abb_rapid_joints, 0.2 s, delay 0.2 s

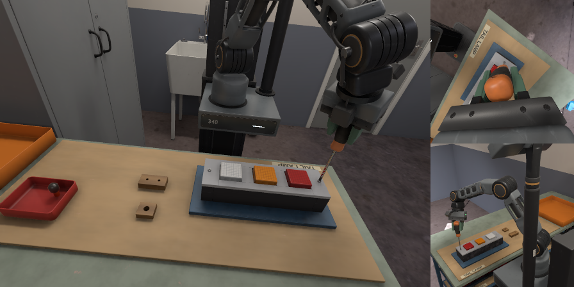R joints -22 28 87 21 75 -120, 474 238 240, -26 27 -93, 71 70 1, 33. Torso joints 559. Base. Camera 880 -28 461, -81 0 -58, -7 99 8
MoveAbsJ [-21.9,27.9,86.9,21.3,74.6,-120.4], vmax, fine, tool0;
g_MoveTo 32.5;
Set_torso [559.1];
Set_base [0.0,0.0,0.0];

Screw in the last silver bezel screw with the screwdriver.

MoveAbsJ [-21.2,22.3,96.2,25.2,62.8,-101.1], vmax, fine, tool0;
g_MoveTo 0.0;
